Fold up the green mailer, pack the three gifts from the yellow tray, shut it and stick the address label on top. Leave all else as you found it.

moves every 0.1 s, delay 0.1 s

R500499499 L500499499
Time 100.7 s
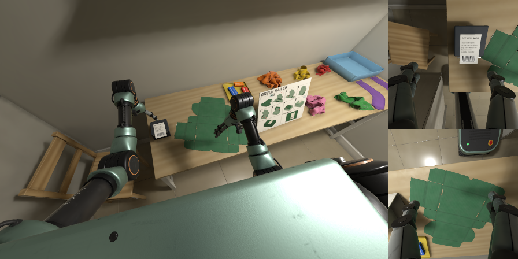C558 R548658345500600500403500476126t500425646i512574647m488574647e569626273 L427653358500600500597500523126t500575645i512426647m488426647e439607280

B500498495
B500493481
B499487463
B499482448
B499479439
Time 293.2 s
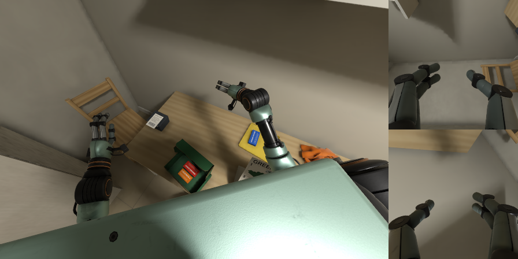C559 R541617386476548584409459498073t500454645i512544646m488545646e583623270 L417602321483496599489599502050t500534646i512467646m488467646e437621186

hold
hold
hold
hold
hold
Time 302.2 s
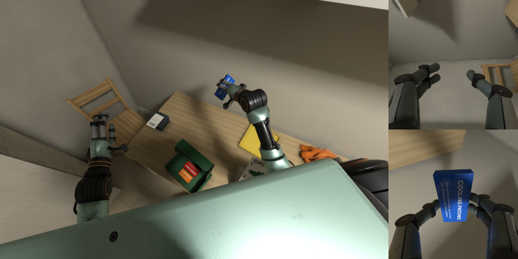C558 R540615384479548585422439515049t500468645i512535646m488534646e580625270 L418602322483496599489599502050t500534646i512467646m488467646e438621187

hold
hold
B499502501
B496508503
B492517506
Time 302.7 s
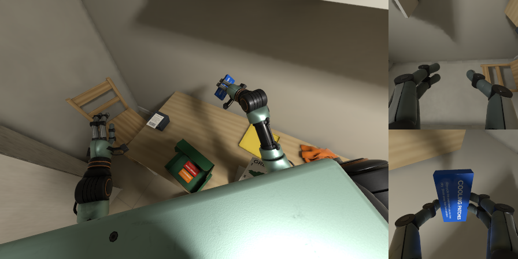C558 R539616384479548585422439515049t500468645i512535646m488534646e579624269 L417602322483496599489599502050t500534646i512467646m488467646e437621186

B487527510
B482536514
B478542517
B475548519
B473554521
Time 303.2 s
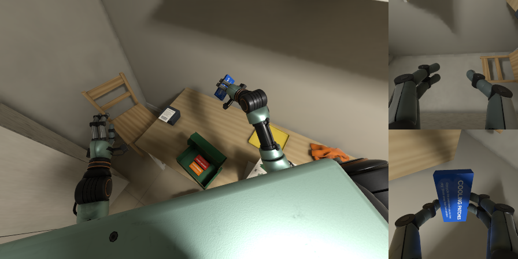C558 R539615384479548585422439515049t500468645i512535646m488534646e580625269 L418602321483496599489599502050t500534646i512467646m488467646e438621186

R501499499 B471558522
B469560524
B468562525
B469562524
B470560523
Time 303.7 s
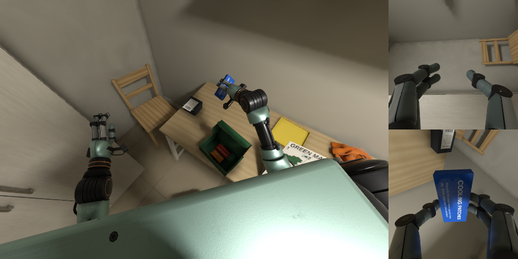C558 R540615384479548585422439515049t500468645i512535646m488534646e583624271 L418602322483496599489599502050t500534646i512467646m488467646e441621190

B471556522
B473552521
B476547519
B480541516
B484532513
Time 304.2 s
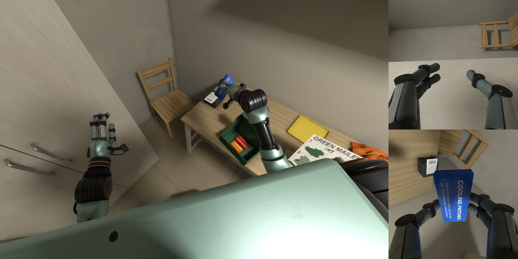C558 R540615384479548585422439515049t500468645i512535646m488534646e580625271 L418602322483496599489599502050t500534646i512467646m488467646e438621188

B488524510
B492516506
hold
hold
hold
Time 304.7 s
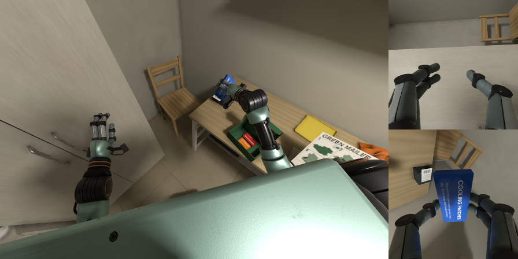C558 R540615384479548585422439515049t500468645i512535646m488534646e581625271 L418602322483496599489599502050t500534646i512467646m488467646e439621188

hold
hold
hold
hold
hold
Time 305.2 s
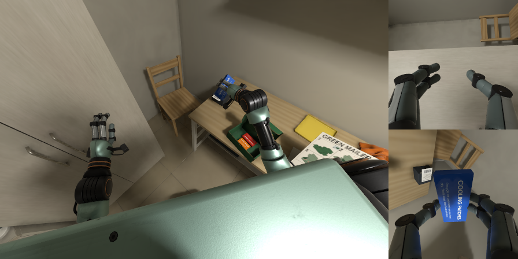C558 R540615384479548585422439515049t500468645i512535646m488534646e580625270 L418602322483496599489599502050t500534646i512467646m488467646e438621187

hold
R506513496496502499500
R512527491491505499500
R516537487487507498500
R518543485485508498500
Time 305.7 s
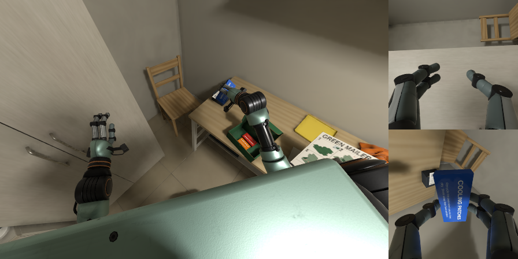C558 R544626381485558580422443527049t500468645i512535646m488534646e581625267 L418602322483496599489599502050t500534646i512467646m488467646e438621187

R519545484484508498500
R520545482484509497500
R521544480484509496500
R520543477484509497500
R521541474484510497500
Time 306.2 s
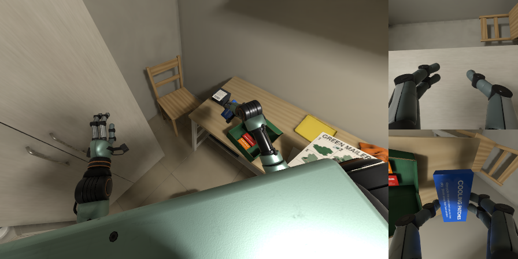C558 R554649372498578563426457552049t500468645i512535646m488534646e581625264 L418602322483496599489599502050t500534646i512467646m488467646e438621187

R521540472484510496500
R521539469484510495500
R521536468485510495500
R521533466485510495500
R522532464485510495500
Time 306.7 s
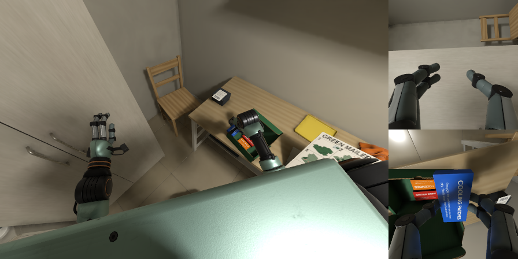C558 R567673354516593533437484576049t500468645i512535646m488534646e581626259 L418602322483496599489599502050t500534646i512467646m488467646e438621187

R519526468487509495500
R517521474489507496500
R519515490493504497500
R523512506
R525510515
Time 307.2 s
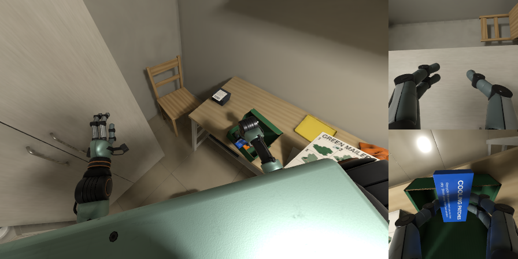C558 R578684346525596516444500583049t500468645i512535646m488534646e584625259 L418602322483496599489599502050t500534646i512467646m488467646e438621188

R525509517
R525509516
R523509514
R515515509
R506521503
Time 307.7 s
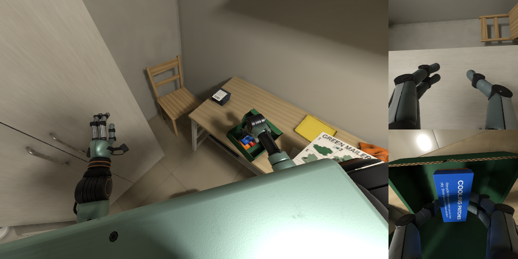C558 R590691353524596516444500583049t500468645i512535646m488534646e588622267 L418602322483496599489599502050t500534646i512467646m488467646e438621187

R502524500
R501522500
R501517500
R500511500
R499507499
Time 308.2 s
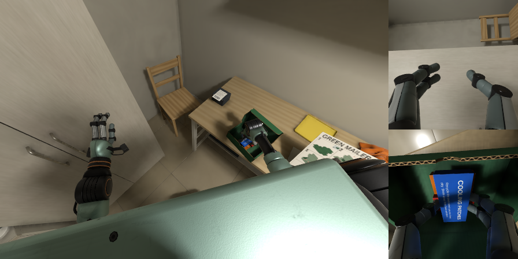C558 R591702354525596516444500583049t500468645i512535646m488534646e584623269 L418602322483496599489599502050t500534646i512467646m488467646e438621187

R499506498
R500504498
Rt500511498i500495500m500487498
Rt500504499i500498500m500495499
Rt500499500i500501500m500501500
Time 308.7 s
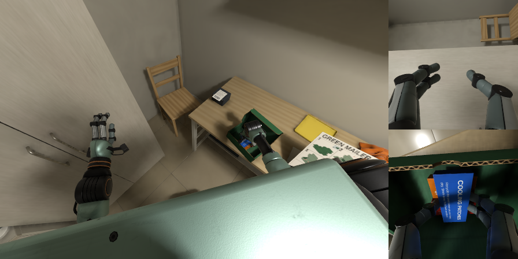C558 R591704354524596516444500583050t500468645i512536646m488535646e583624269 L418602322483496599489599502050t500534646i512467646m488467646e438621187

Rt500498500i500502500m500502500
Rt500497500i500504500m500503500
Rt500496500i500505500m500504500
Rt500493500m500505500
Ri500501500m500503500
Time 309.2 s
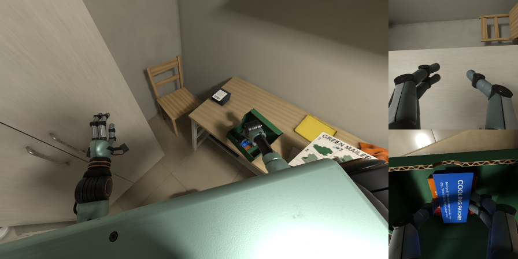C558 R591704354524596516444500583060t500462645i512540646m488539646e583624269 L418602322483496599489599502050t500534646i512467646m488467646e438621187

Rm500501500
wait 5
R500499500
hold
hold
hold
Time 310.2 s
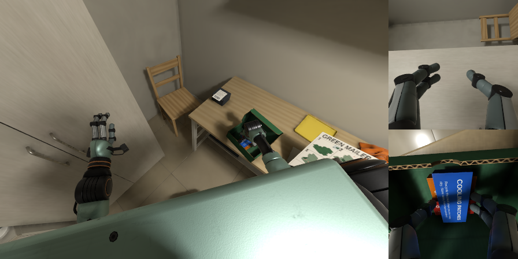C558 R591704354524596516444500583064t500459645i512540646m488540646e583624269 L418602322483496599489599502050t500534646i512467646m488467646e438621187

R499492499
R499486498
R500484498
R500482498
R498473497
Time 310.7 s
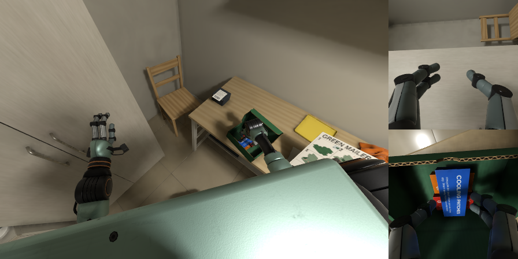C558 R591697354524596516444500583064t500459645i512540646m488540646e586623268 L418602322483496599489599502050t500534646i512467646m488467646e438621187

R494466495t500504500i500496500m500496500
R481470487t500503500i500498500m500498500
R469479479t500508499i500494500m500494500
R462483474t500502500i500499500m500499500
R463484477501501501500t500507500i500494500m500494500
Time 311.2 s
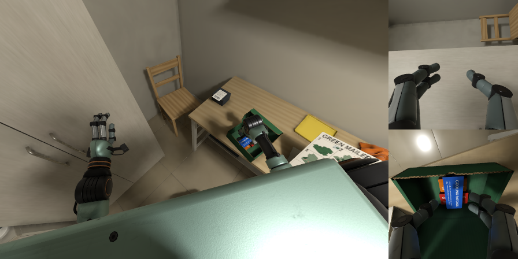C558 R579684346524596516444500583054t500464645i512536646m488536646e585624260 L417602322483496599489599502050t500534646i512467646m488467646e438621187

R471488491504506506500t500499500i500499500m500499500
R479493506507512511500t500498500
R482495515510516515500
R479493518511519518500m500501500
R477490517511520520500
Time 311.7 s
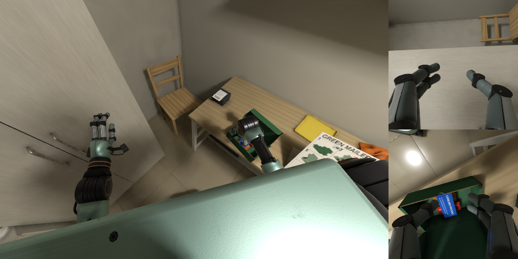C558 R566680349509596526467478592054t500463645i512535646m488535646e583625257 L418602322483496599489599502050t500534646i512467646m488467646e438621187

R477487516510520521500
R477485515508519521500
R478484514507519521500
R481485512505517520500
R485488509504513517500
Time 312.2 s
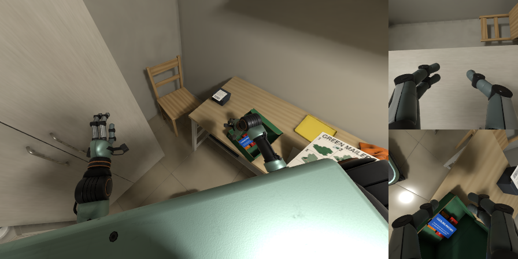C558 R553672358485590540512461591055t500463645i512535646m488535646e586624259 L418602322483496599489599502050t500534646i512467646m488467646e438621187

R491492505502508510500
hold
R499498499
hold
B499499500
B493496500
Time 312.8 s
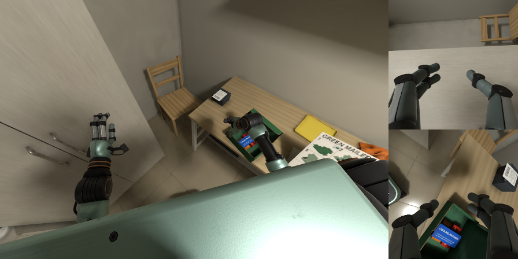C558 R551670359480588543522461590055t500463645i512535646m488535646e587624259 L418602322483496599489599502050t500534646i512467646m488467646e438621187

B483488500
B470480500
B460473500
B454469501
B451467501
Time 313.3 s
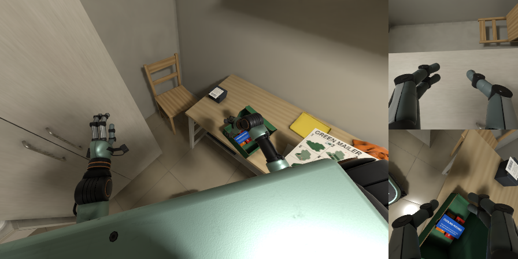C559 R552670358481588543522461590055t500463645i512535646m488535646e591624255 L418602321483496599489599502050t500534646i512467646m488467646e442621183

B453469500
B459473500
B468478500
B478485500
B490493500
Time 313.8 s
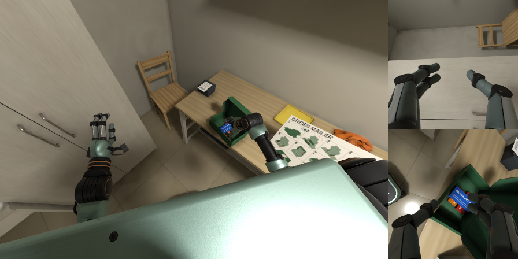C558 R550670360480588543522461589055t500463645i512535646m488535646e586624259 L417602322483496599489599502050t500534646i512467646m488467646e437621188

hold
hold
hold
hold
hold
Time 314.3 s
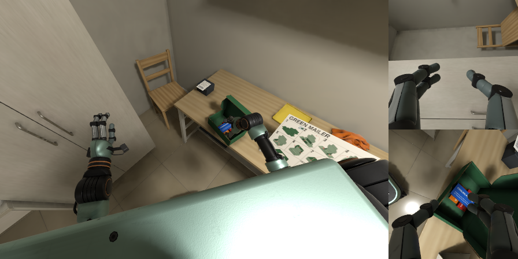C558 R551670359480588543522461590055t500463645i512535646m488535646e588624258 L418603322483497599489599502050t500534646i512467646m488467646e439621186

hold
hold
hold
hold
R497496503498506506500
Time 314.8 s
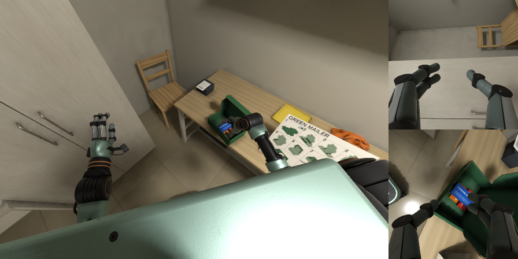C558 R551670359480588543522461590055t500463645i512535646m488535646e587624259 L418602322483496599489599502050t500534646i512467646m488467646e438621187

R496493505495512513500
R495490507492517517500
R494488508491519520500
R493486509490520521500
R494484510488520520500
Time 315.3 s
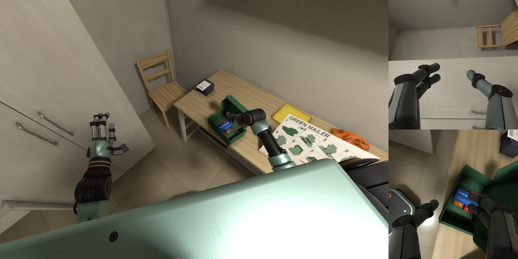C558 R548666363467586539554483583055t500463645i512535646m488535646e591621265 L418602322483496599489599502050t500534646i512467646m488467646e438621187

R495483509488520520500
R496482509488520520500
R497482508488517517500
R499482506490513514500
R510476506495508508500
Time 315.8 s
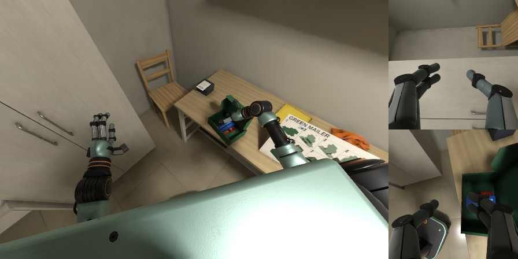C558 R545657368451580534578523558055t500463645i512535646m488535646e596617272 L418602322483496599489599502050t500534646i512467646m488467646e438621187

R522469506
R528467507500500500500
R530472509
R531484512
R531496515
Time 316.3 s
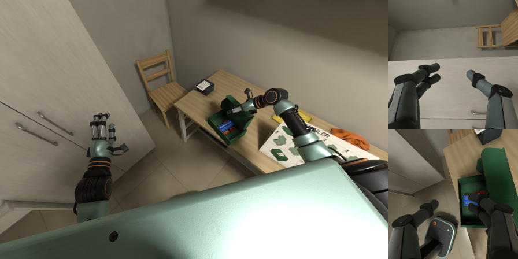C558 R558643373449579534579528554055t500463645i512535646m488535646e609604277 L418602322483496599489599502050t500534646i512467646m488467646e437621187

R532502517
R532503517
R533503516
R529504514
R518513509t500504500i500497500m500497500
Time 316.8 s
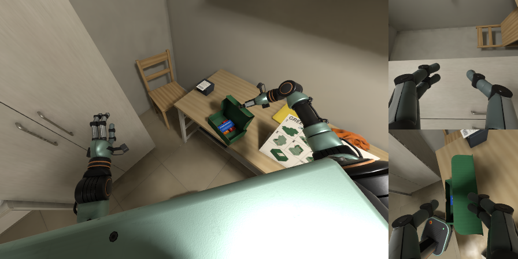C558 R575644382449579534579528554055t500463645i512535646m488535646e610600283 L418602322483496599489599502050t500534646i512467646m488467646e438621187

R505522502t500502500i500499500m500498500
R499526499t500504500i500497500m500497500
R498525498i500497500m500497500
R497521496t500504500i500495500m500495500
R493518494t500504500i500495500m500495500
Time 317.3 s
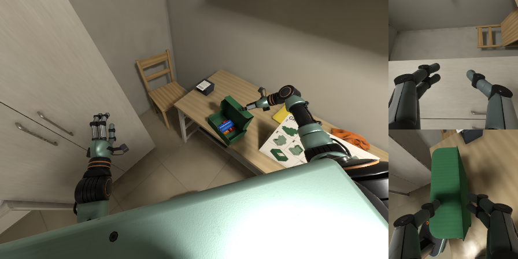C558 R578656384449579534579528554048t500466645i512532646m488532647e605605284 L418602322483496599489599502050t500534646i512467646m488467646e438621187

R487514490502500497500t500502500i500499500m500499500
R480512486504500494500t500506499i500496499m500496499
R478511484507500489500t500511497i500492498m500492498
R477512483510500485500t500506499i500496499m500495499
R477515483512500482500t500504500
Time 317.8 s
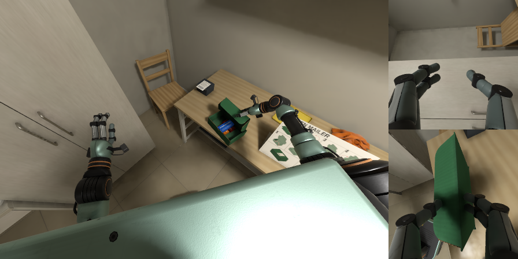C558 R570664378458581541582514556037t500472644i512525645m488528646e603611274 L418602322483496599489599502050t500534646i512467646m488467646e438621187

R478517484515500479500t500501500
R480519486516500477500t500502500
R482519487515501478500t500504499i500499500m500496500
R489513491510501485500m500496500
hold
